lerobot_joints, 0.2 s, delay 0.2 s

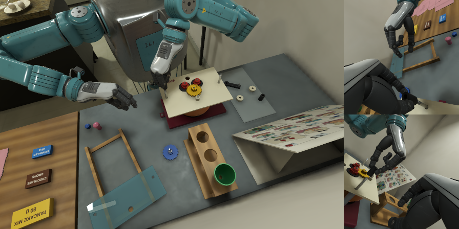R joints 89 97 -76 132 122 -29 -31, 425 -252 201, 32 38 -87, 56 66 50, 15, tips 15 26 124, 15 68 125, 7 44 74. L joints 90 3 -61 104 65 -89 33, 412 -113 209, 0 -1 -100, -50 87 0, 6, tips 16 -31 124, 17 -58 126, 7 -45 63. Torso joints 262. Base. Camera 741 -244 603, -46 20 -87, 52 85 -8
{"right_j1.pos": 89.3, "right_j2.pos": 96.8, "right_j3.pos": -76.4, "right_j4.pos": 132.1, "right_j5.pos": 121.7, "right_j6.pos": -28.5, "right_j7.pos": -31.0, "right_grip.pos": 15, "right_thumb_x.pos": 15.3, "right_thumb_y.pos": 26.1, "right_thumb_z.pos": 124.4, "right_index_x.pos": 15.0, "right_index_y.pos": 67.5, "right_index_z.pos": 125.1, "right_middle_x.pos": 6.6, "right_middle_y.pos": 43.7, "right_middle_z.pos": 73.9, "left_j1.pos": 90.1, "left_j2.pos": 2.7, "left_j3.pos": -60.7, "left_j4.pos": 104.1, "left_j5.pos": 65.5, "left_j6.pos": -89.2, "left_j7.pos": 32.7, "left_grip.pos": 6, "left_thumb_x.pos": 15.8, "left_thumb_y.pos": -30.9, "left_thumb_z.pos": 124.3, "left_index_x.pos": 16.8, "left_index_y.pos": -57.5, "left_index_z.pos": 125.7, "left_middle_x.pos": 6.8, "left_middle_y.pos": -45.4, "left_middle_z.pos": 62.8, "t1.pos": 261.7, "forward.pos": 0.0, "left.pos": 0.0, "turn_left.pos": 0.0}

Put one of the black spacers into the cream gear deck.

{"right_j1.pos": 89.3, "right_j2.pos": 96.7, "right_j3.pos": -76.4, "right_j4.pos": 132.1, "right_j5.pos": 121.7, "right_j6.pos": -28.5, "right_j7.pos": -31.0, "right_grip.pos": 15, "right_thumb_x.pos": 15.4, "right_thumb_y.pos": 26.0, "right_thumb_z.pos": 124.3, "right_index_x.pos": 14.8, "right_index_y.pos": 67.5, "right_index_z.pos": 125.1, "right_middle_x.pos": 6.6, "right_middle_y.pos": 43.8, "right_middle_z.pos": 74.2, "left_j1.pos": 89.3, "left_j2.pos": 2.4, "left_j3.pos": -62.5, "left_j4.pos": 104.0, "left_j5.pos": 64.1, "left_j6.pos": -89.0, "left_j7.pos": 32.6, "left_grip.pos": 0, "left_thumb_x.pos": 17.7, "left_thumb_y.pos": -41.9, "left_thumb_z.pos": 121.3, "left_index_x.pos": 18.1, "left_index_y.pos": -46.6, "left_index_z.pos": 121.8, "left_middle_x.pos": 6.8, "left_middle_y.pos": -45.5, "left_middle_z.pos": 62.9, "t1.pos": 261.7, "forward.pos": -0.2, "left.pos": 0.1, "turn_left.pos": 0.0}
